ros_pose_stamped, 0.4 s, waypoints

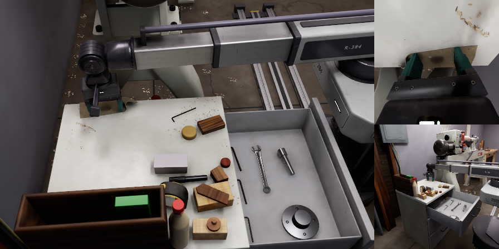R 803 48 633, 0 0 -100, 99 16 0, 70. Base. Camera 621 741 1383, -5 -63 -77, -100 7 0
pose: {position: {x: 0.8032, y: 0.0480, z: 0.6334}, orientation: {x: -0.648, y: -0.761, z: -0.001, w: 0.001}}
gripper: {position: 0.0698}
base: {forward: 0.0000, left: 0.0000, turn_left: 0.000}

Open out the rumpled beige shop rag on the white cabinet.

pose: {position: {x: 0.7913, y: 0.0583, z: 0.6324}, orientation: {x: -0.516, y: -0.857, z: -0.001, w: 0.001}}
gripper: {position: 0.0700}
base: {forward: 0.0000, left: 0.0001, turn_left: 0.000}
